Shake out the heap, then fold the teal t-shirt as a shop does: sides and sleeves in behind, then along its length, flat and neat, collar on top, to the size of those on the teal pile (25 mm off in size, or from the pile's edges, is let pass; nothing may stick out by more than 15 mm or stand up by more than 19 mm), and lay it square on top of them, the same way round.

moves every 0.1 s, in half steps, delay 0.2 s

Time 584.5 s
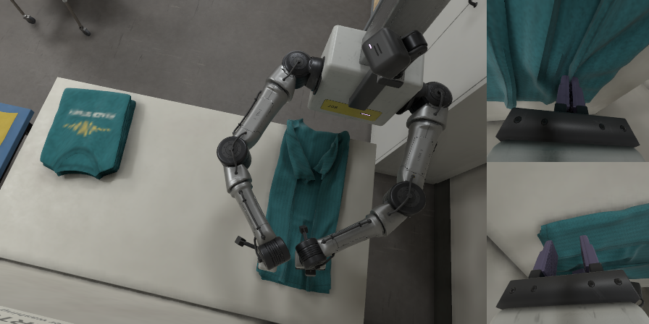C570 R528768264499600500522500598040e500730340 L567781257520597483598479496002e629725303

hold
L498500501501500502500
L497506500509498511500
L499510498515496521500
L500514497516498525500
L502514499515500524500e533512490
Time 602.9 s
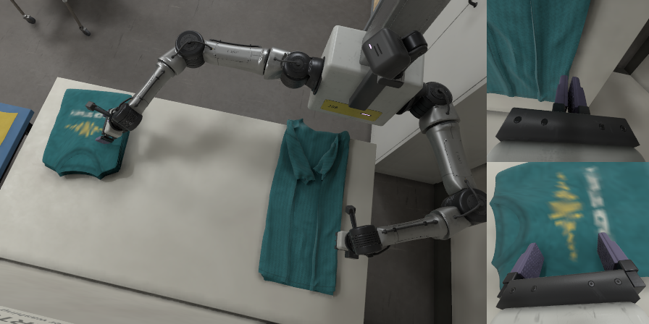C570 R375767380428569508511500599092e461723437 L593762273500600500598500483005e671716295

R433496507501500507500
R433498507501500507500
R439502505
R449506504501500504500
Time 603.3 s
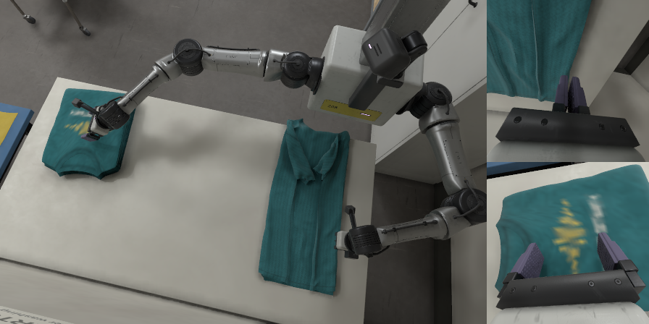C570 R361764381424565508511500599092e460725429 L592762273500600500598500483005e671716295

R466508503
R480506501500500503500
R491504502
hold
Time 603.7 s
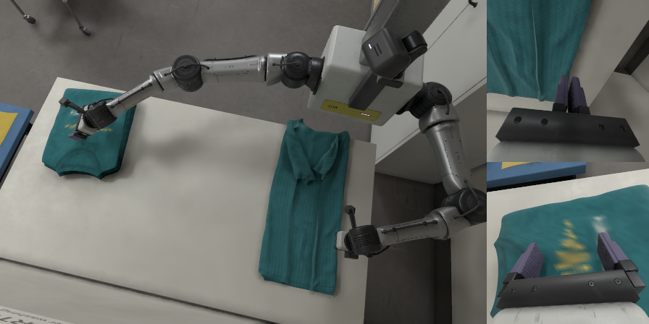C570 R351765382423563508511500599092e459728415 L592762273500600500598500483005e671716295

hold
hold
R500506497
R499510498501500502500
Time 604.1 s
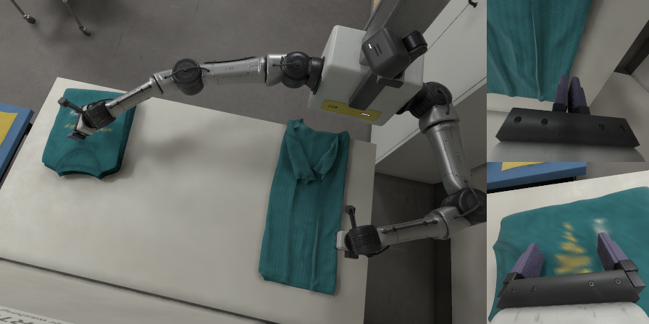C570 R349766383422562508511500599092e459729413 L592762273500600500598500483005e671716295

R500514500
R500516500
R500516500
R502514499
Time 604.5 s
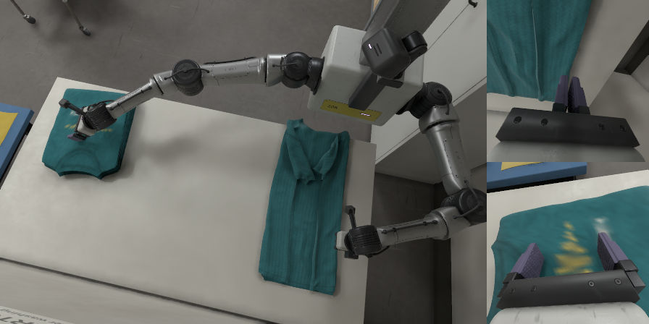C570 R349767382422561509511500599092e459729413 L592762273500600500598500483005e671716295

hold
hold
R504512502500500500500
hold
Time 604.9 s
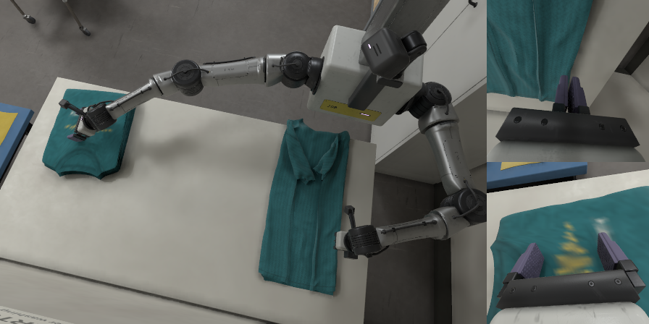C570 R349768382421561509511500599092e459730412 L592762273500600500598500483005e671716295

hold
hold
R507514499
R512514498
R513514500
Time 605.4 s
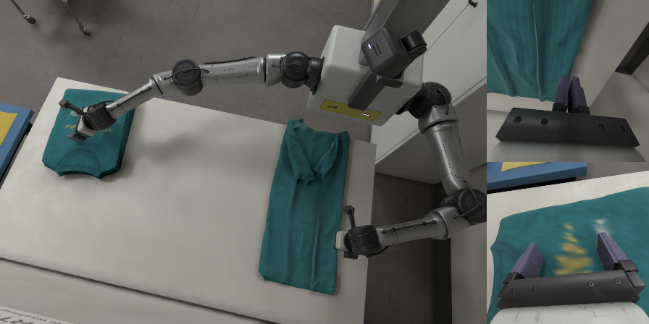C570 R349768383421561509511500599092e459730413 L592762273500600500598501483005e671716295

R513514500
R512514498
R512514498
R513514500
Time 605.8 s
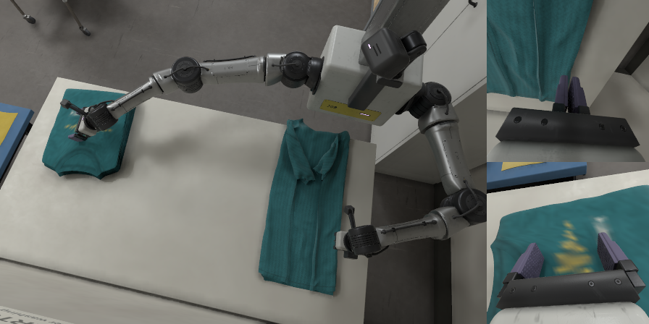C570 R350767382421560509511500599092e459729415 L592762273500600500598501483005e671716295

R513514500
R513514500
R512514498
R512514498
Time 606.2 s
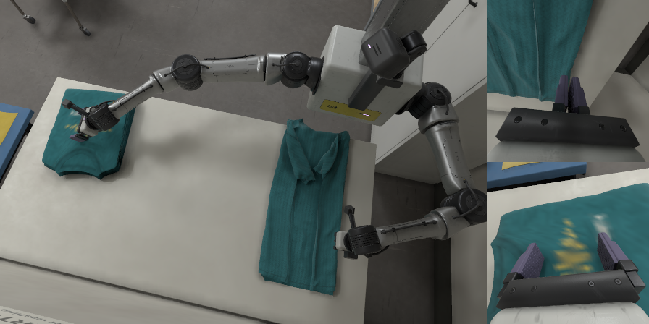C570 R351767382421560509511500599092e459729417 L592762273500600500598501483005e671716295

R512514498
R513514500
R513514500
R512514498
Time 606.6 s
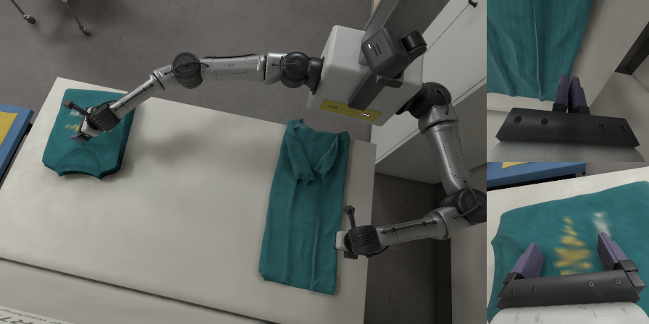C570 R352767382421560509511500599092e459728419 L592762273500600500598501483005e671716295

R512514498
R512514498
R511514501
R512514498
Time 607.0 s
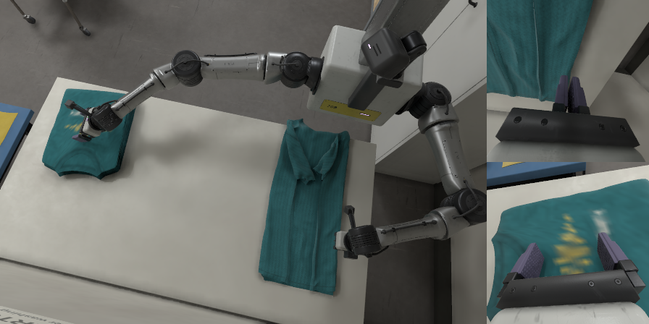C570 R354767382421560509511500599092e459728421 L592762273500600500598501483005e671716295

R512514498
R512514498
R512514498
R512514498
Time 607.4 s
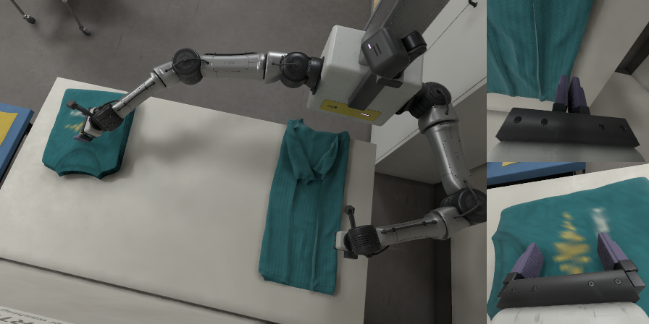C570 R355767382421560509511500599092e459727423 L592762273500600500598501483005e671716295

R511514501
hold
R507514499
hold
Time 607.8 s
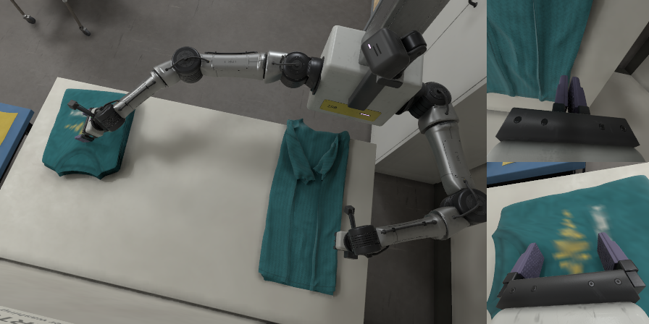C570 R356767382421560509511500599092e459727424 L592762273500600500598501483005e671716295

hold
R523514496
R541514496
R551514496
R554514496
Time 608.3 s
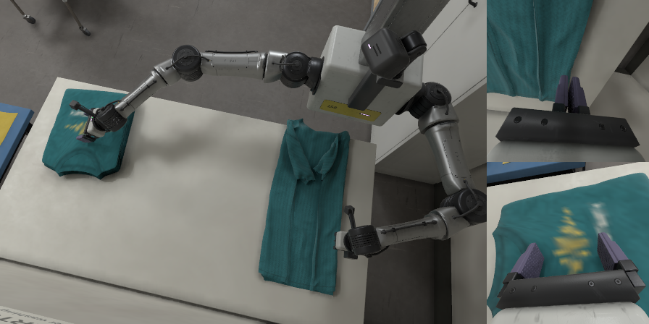C570 R359767381421560509511500599092e459726426 L592762273500600500598501483005e671716295

R556514494
R550514494
R533512496
R516512497
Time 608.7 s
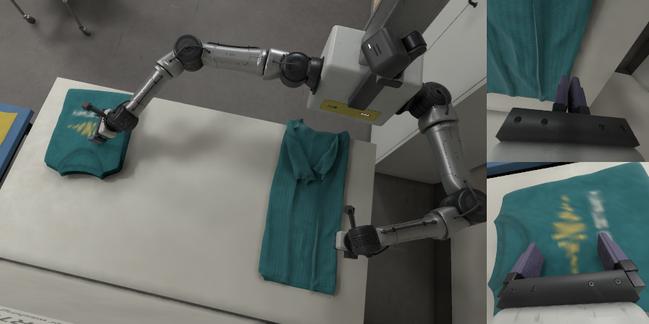C570 R369768381421560509511500599092e460724434 L592762273500600500598501483005e671716295

hold
hold
R504500499
R504488499
